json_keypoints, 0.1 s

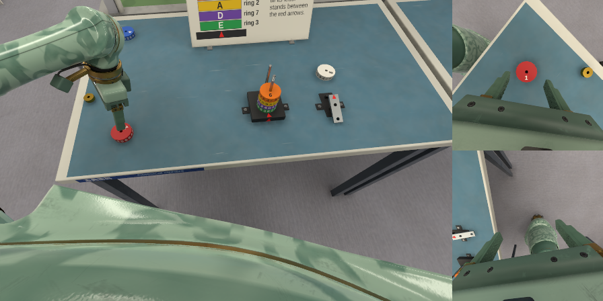R 340 -423 187, 0 0 -100, -84 -54 0, 110. L 377 363 82, -23 20 -95, 69 73 -1, 70. Base. Head 12 64. Camera 123 13 543, 42 9 -90, 22 -98 0
{"right": {"points": [339.7, -422.3, 306.6, 394.3, -387.6, 186.5, 284.9, -457.7, 186.8]}, "left": {"points": [404.3, 339.3, 196.4, 407.9, 396.1, 81.6, 346.0, 330.6, 82.5]}, "base": [0.0, 0.0, 0.000], "head": [0.217, 1.121]}

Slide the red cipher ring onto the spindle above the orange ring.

{"right": {"points": [340.0, -422.4, 306.5, 394.6, -387.7, 186.3, 285.1, -457.8, 186.6]}, "left": {"points": [403.9, 339.5, 191.7, 407.5, 396.4, 76.9, 345.7, 330.9, 77.8]}, "base": [0.2, 0.1, 0.000]}
